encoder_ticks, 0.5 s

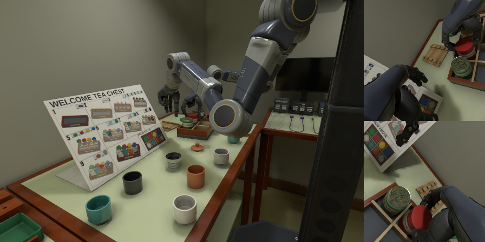R joints 43 36 -83 97 21 -66 26, 493 -66 96, 1 0 -100, 92 38 1, 46, tips 17 16 124, 24 77 125, 6 77 125, -10 43 56, -22 42 51. L joints 44 31 -60 102 35 -79 -7, 492 123 154, 0 0 -100, -83 56 0, 67, tips 15 -6 125, 24 -87 125, 6 -88 126, -10 -41 66, -21 -39 59. Torso joints 677. Base. Camera 41 809 368, 48 -82 -30, -87 -50 -3
2532,2461,1105,3155,2287,1300,2339,46,17,16,124,24,77,125,6,77,125,-10,43,56,-22,42,51,2544,2401,1369,3212,2443,1148,1963,67,15,-6,125,24,-87,125,6,-88,126,-10,-41,66,-21,-39,59,677,0,0,2048

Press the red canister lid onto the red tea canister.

2536,2448,1095,3129,2279,1325,2331,31,20,59,109,22,55,120,6,56,118,-11,42,56,-21,41,52,2540,2406,1371,3205,2446,1150,1964,67,15,-6,125,24,-87,125,6,-88,126,-10,-40,65,-21,-39,58,676,0,0,2048
